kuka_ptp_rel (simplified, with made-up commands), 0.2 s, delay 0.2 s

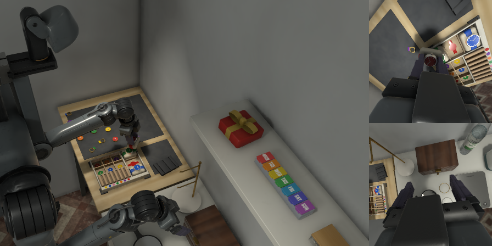R joints -7 -5 6 138 2 -95 -10, 441 -270 283, 59 0 -81, 0 -100 0, 94. L joints 5 -1 5 99 -15 -94 -34, 493 252 97, 17 0 -99, -69 -71 -12, 33. Torso joints 538. Base. Camera 86 -762 1382, 38 57 -73, 88 -46 10

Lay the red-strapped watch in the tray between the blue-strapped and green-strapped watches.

L: PTP_REL {A1 0.82, A2 -1.30, A3 -1.18, A4 -1.78, A5 -5.13, A6 -2.62, A7 -7.71}
L: GRIP(25.0)
